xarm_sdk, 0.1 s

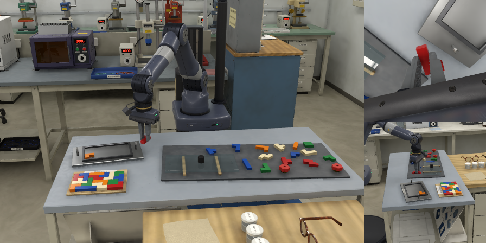R 547 -268 86, -1 1 -100, -53 -85 0, 16. Base. Camera 1923 -259 716, -92 9 -38, 10 99 0
arm.set_servo_cartesian([547.3, -268.0, 85.8, -179.8, 0.5, -31.8])
arm.set_gripper_position(127)
base.move(0.0, 0.0, 0.0)

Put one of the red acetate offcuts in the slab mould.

arm.set_servo_cartesian([551.4, -313.9, 82.0, -179.8, 0.5, -56.8])
arm.set_gripper_position(89)
base.move(-0.1, 0.2, 0.0)
